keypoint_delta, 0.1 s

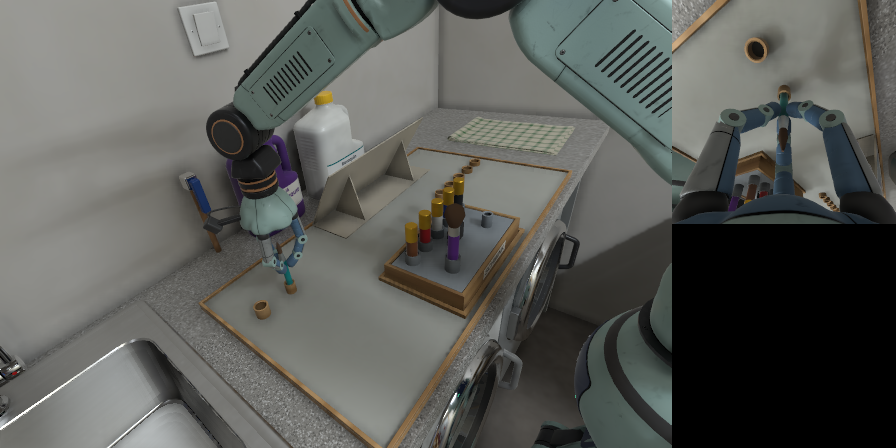R -155 391 492, 1 100 0, 18 0 98, 8, tips 0 -12 146, 10 6 146, -10 6 146. Base. Camera 475, -8 55 83, 99 15 0

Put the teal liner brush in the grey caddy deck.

R500481500502501507499500492t500508496i490494493m510494494
